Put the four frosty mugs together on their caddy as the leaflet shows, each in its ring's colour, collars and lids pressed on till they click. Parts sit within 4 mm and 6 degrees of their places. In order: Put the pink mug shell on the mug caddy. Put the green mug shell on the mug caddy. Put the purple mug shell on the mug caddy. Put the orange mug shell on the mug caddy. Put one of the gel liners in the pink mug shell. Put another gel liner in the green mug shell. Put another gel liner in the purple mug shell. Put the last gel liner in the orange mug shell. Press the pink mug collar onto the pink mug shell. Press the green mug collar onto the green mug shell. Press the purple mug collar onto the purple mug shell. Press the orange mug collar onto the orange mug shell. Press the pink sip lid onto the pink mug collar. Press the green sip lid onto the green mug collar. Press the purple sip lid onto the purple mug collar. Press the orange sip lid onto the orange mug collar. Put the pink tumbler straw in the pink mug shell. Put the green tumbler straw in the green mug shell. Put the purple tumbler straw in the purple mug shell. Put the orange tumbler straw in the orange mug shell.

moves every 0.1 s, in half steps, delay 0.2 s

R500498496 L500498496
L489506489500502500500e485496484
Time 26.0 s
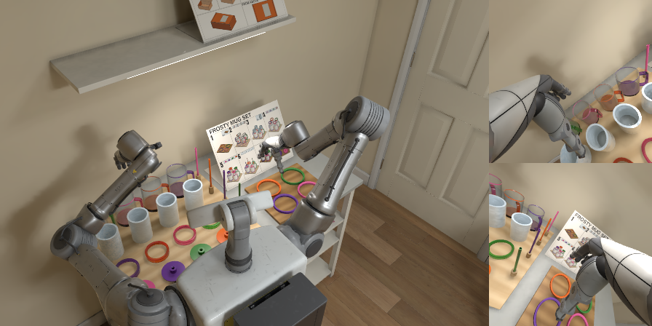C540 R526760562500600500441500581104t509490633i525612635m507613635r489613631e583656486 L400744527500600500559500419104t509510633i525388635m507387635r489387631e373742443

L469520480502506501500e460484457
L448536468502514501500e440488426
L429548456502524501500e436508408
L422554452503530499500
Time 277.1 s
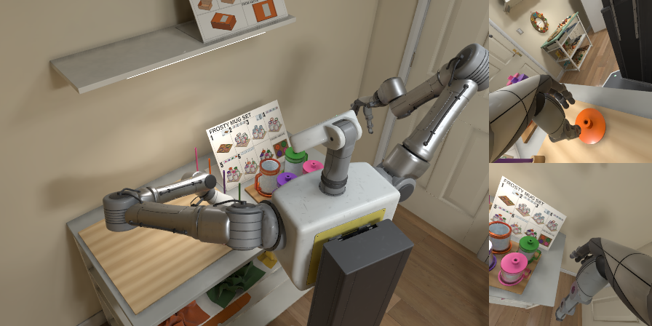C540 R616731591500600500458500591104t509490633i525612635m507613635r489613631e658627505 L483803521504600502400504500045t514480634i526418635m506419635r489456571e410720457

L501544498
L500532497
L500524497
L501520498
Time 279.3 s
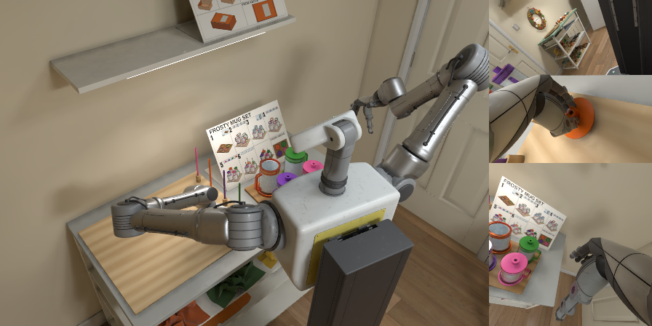C540 R616731591500600500458500591104t509490633i525612635m507613635r489613631e657627505 L483819521504600502400504500017t516465633i525432634m507432634r489456567e414729459

Lt502473489r500499497
L500494497t502472489r500499497
L500474500t502473489r500499497
L502448501t502473489r500499498
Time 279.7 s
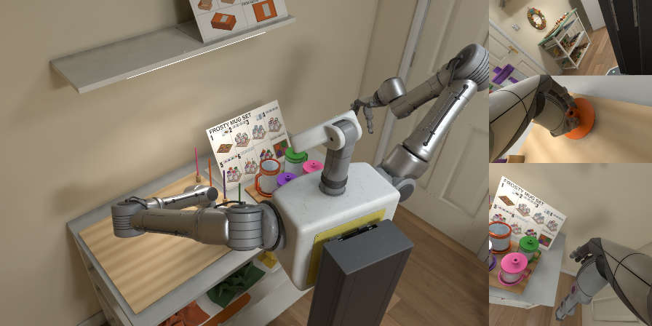C540 R616731591500600500458500591104t509490633i525612635m507613635r489613631e657627505 L483819521504600502400504500017t516465633i525432635m506432635r489456564e414729459

L507420507500498500500t502473489
L511404512t502473489r500499499e490446510
L513394519500496500500t502473489e492442514
L517392524500492500500t502473489e496442517
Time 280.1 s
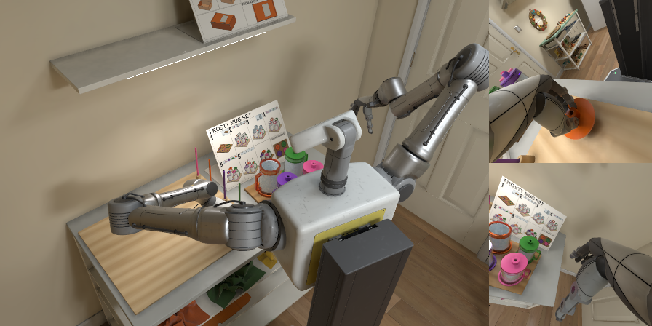C540 R615731591500600500458500591104t509490633i525612635m507613635r489613631e657627505 L484809522504600503400504499017t516465633i525432635m506432635r489454561e412724458

L517394524498490499500t502473489e497444515
L517392524498490499500t501473489
L519394525500490500500t501473489
L521398529500490500500t501473489
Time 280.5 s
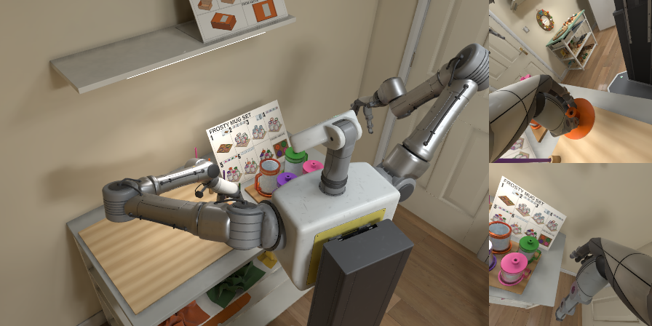C540 R616731591500600500458500591104t509490633i525612635m507613635r489613631e658627505 L487784528503600503400503493017t516465633i525432635m506432635r489454560e410708461

L525416537500490500500t501473489
L534438548500490500500t501473489e520472548
L545464568500490500500t501473489e532484569
L555484582501490498500t501473489
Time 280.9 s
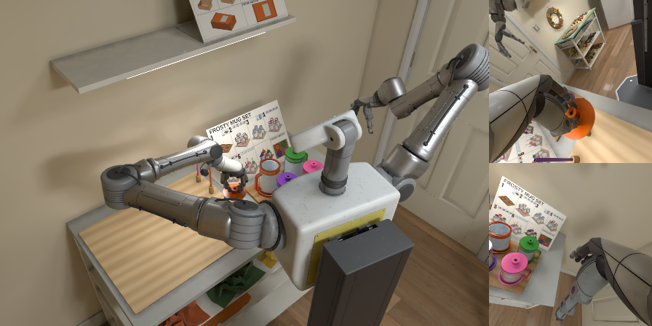C540 R616731591500600500458500591104t509490633i525612635m507613635r489613631e658627505 L492764535503600503401503486017t516465633i525432635m506432635r489454560e412699468

L560496588501488498500t501473489
L562500590501488498500t501473489
L561504591503488500500t501473489i499513495
L560508588503488500500t501473489e567512576
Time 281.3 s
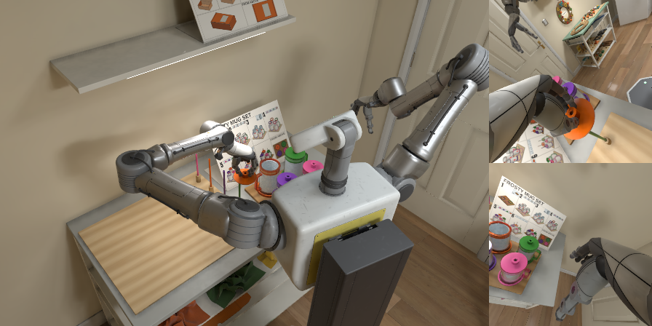C540 R616731591500600500458500591104t509490633i525612635m507613635r489613631e657627505 L502761551503600502402503479017t516465633i525432635m506432635r489454560e420700480

L560512588503490500500t501473489e575506577
L560514588502490501500t501473489e578512569
Re495500507 L557514586503490502500t501473489e582520565
L551514580504492501500t501473489e579520555
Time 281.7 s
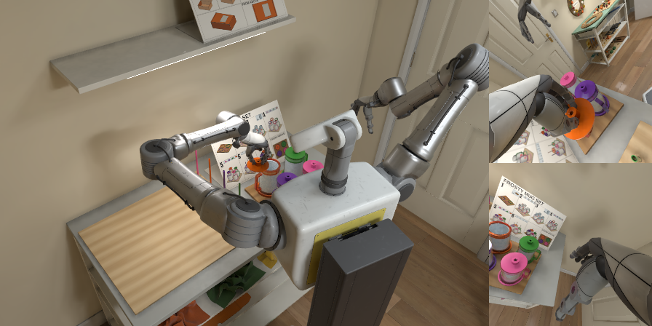C540 R616731591500600500458500591104t509490633i525612635m507613635r489613631e658627505 L517764573503600502404503471016t516465633i526433635m507432635r489454560e438702501

L539512559t500473489e563516539
L524504539503496500500t500473489
L513504519t500473489
L506500509t500473489
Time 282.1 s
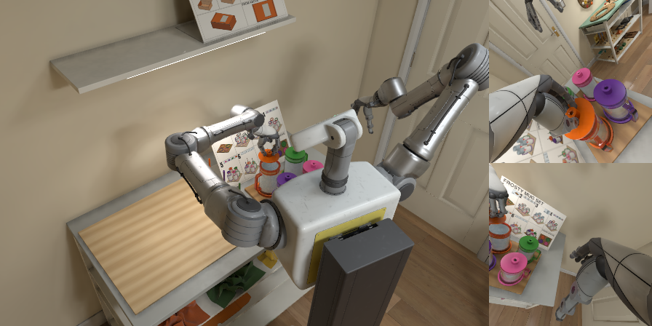C540 R616731591500600500458500591104t509490633i525612635m507613635r489613631e658627505 L526766587502600502406503467016t516465633i526433635m507432635r489454560e450705509

Lt500476491i498510496m499513494
L498498499503500500500t499482494i498507498m500510496
L500500497t499482494
Lt499482494
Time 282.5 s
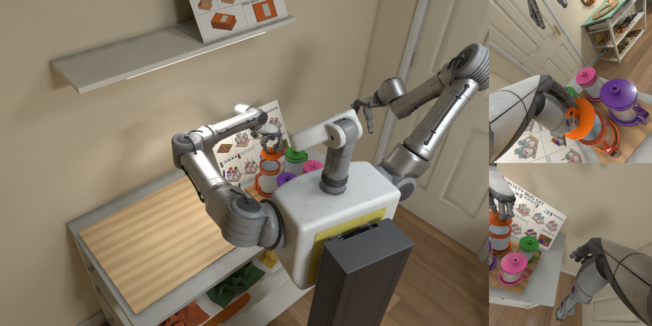C540 R616731591500600500458500591104t509490633i525612635m507613635r489613631e658627505 L528766590502600503406503466016t516465633i526433634m506432635r489454560e453705511

Lt499482494
Lt499481494
Lt499481493i499509497
L498498496t499480493m499511495
Lt499479493
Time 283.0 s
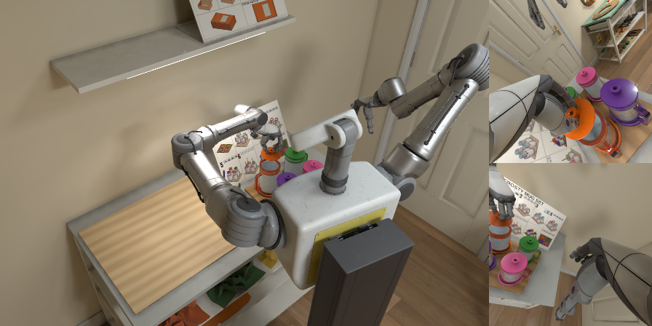C540 R616731591500600500458500591104t509490633i525612635m507613635r489613631e658627505 L528767591503600503406504466017t516466633i526433635m507432635r489454560e453706511

Lt499479493
L499496494t499479492
Lt499479492
Lt499479492
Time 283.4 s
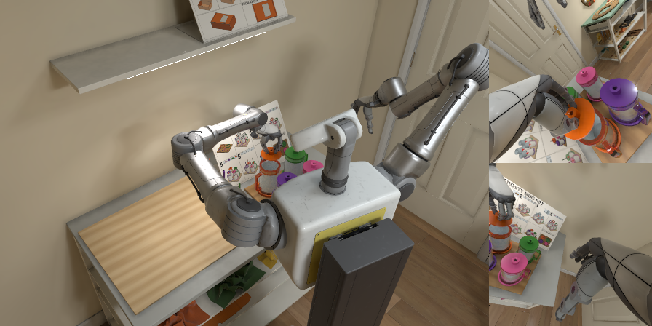C540 R616731591500600500458500591104t509490633i525612635m507613635r489613631e658627505 L528767591503600503406504466017t516466633i526433635m507432635r489454560e453706511

Lt499479493
Lt499479493
Lt499479493
Lt499479493
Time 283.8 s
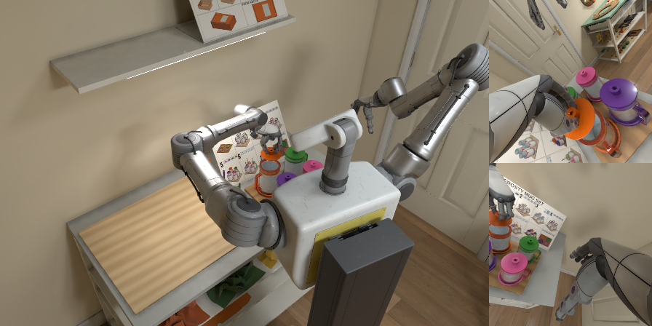C540 R616731591500600500458500591104t509490633i525612635m507613635r489613631e658627505 L528767590503600503406504466017t516466633i526433635m507432635r489454560e453706511

Lt499479493
Lt499479492
L497512498t499479492
L497538498t499479492
L497550498t499479493
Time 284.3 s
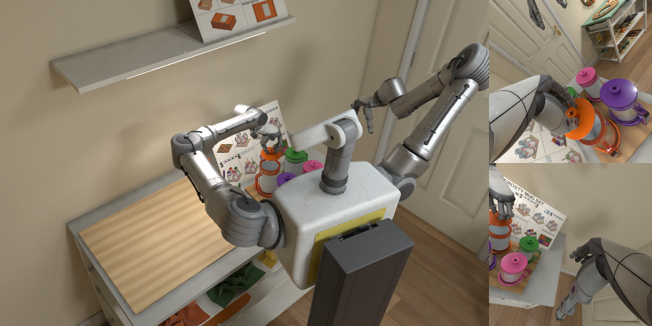C540 R616731591500600500458500591104t509490633i525612635m507613635r489613631e658627505 L528767590503600503406504466017t516466633i526433635m507432635r489454560e453706511

L497546498t499480493
L498536496t499480493
L500526497t499479493
L500522497t499479493
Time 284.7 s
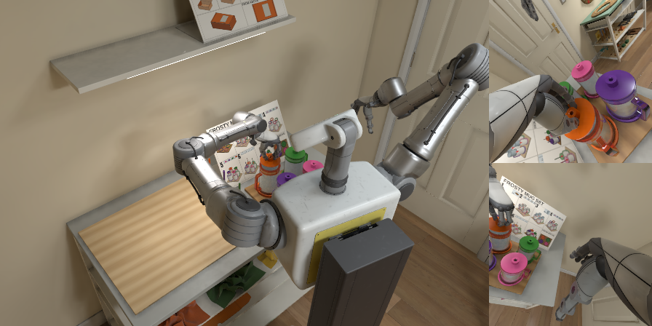C540 R616731591500600500458500591104t509490633i525612635m507613635r489613631e658627505 L528778591503600503406504466017t516466633i526433635m507432635r489454560e454713510

L500522497t499479493e509510504
L501522496t499479493
L500520497t499479492
L498524496t499476491i498510497m500512495
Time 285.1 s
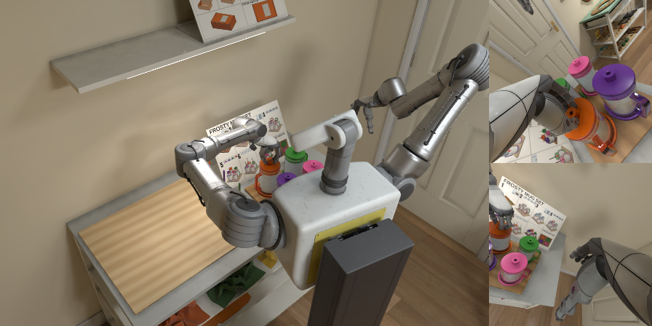C540 R616731591500600500458500591104t509490633i525612635m507613635r489613631e658627505 L528782591503600503406504466017t516466633i526433634m507432634r489454560e455715510

Lt500473489i498511496m499514494
Lt503472489i497512496
Lt503472489
Lt503472489i498512496m500513495
